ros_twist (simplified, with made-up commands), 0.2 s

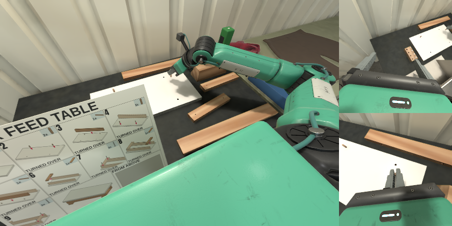R 602 -266 75, 59 33 -74, 49 -87 1, 6. L 511 402 295, 57 -41 -71, -58 -81 0, 110. Base. Head -25 55. Camera 119 -30 487, 52 -25 -82, -43 -91 0

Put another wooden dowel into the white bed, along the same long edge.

right_twist: {linear: {x: 0.043, y: 0.024, z: -0.006}, angular: {x: 0.00, y: 0.00, z: 0.00}}
right_gripper: {position: 0.000}
left_twist: {linear: {x: 0.000, y: 0.000, z: 0.000}, angular: {x: 0.00, y: 0.00, z: 0.00}}
left_gripper: {position: 0.110}
cmd_vel: {linear: {x: 0.000, y: 0.000}, angular: {z: 0.00}}
head: {pan: 0.00, tilt: 0.00}
